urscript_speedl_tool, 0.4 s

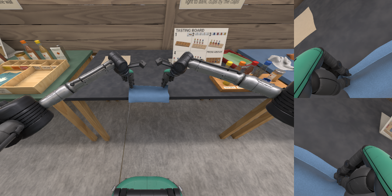R 104 394 476, -19 98 -10, 0 10 99, 0, tips 14 44 123, 24 47 125, 6 49 127, -10 43 56, -22 41 51. L -95 394 471, 5 99 -10, 0 -10 -99, 0, tips 16 -43 124, 24 -50 126, 6 -46 125, -10 -43 56, -22 -42 51. Base. Head 0 38. Camera 449, 0 73 68, 100 0 0

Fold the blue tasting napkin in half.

speedl(in_tool([-0.008, 0.025, 0.030, 0.09, 0.00, 0.01]), a=5) # right
rq_move(255) # right
set_thumb([0.000, 0.000, 0.000]) # right
set_index([0.000, 0.000, 0.000]) # right
set_middle([0.000, 0.000, 0.000]) # right
set_ring([0.000, 0.000, 0.000]) # right
set_little([0.000, 0.000, 0.000]) # right
speedl(in_tool([0.002, -0.019, 0.030, -0.09, 0.00, -0.01]), a=5) # left
rq_move(255) # left
set_thumb([0.000, 0.000, 0.000]) # left
set_index([0.000, 0.000, 0.000]) # left
set_middle([0.000, 0.000, 0.000]) # left
set_ring([0.000, 0.000, 0.000]) # left
set_little([0.000, 0.000, 0.000]) # left
set_base([0.000, 0.000, 0.000])
set_head([0.00, 0.00])
